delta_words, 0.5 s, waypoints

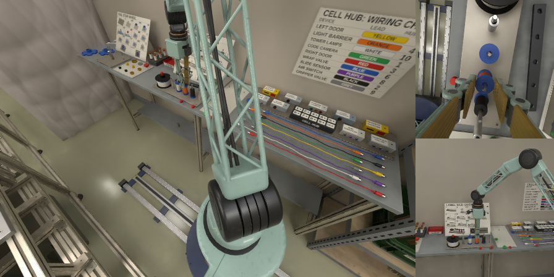R -141 517 868, 0 100 0, 58 0 82, 35. Base. Camera 612, 0 77 63, 100 0 0

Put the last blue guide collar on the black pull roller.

R up 2 tipaway 0 open 20 B500500500
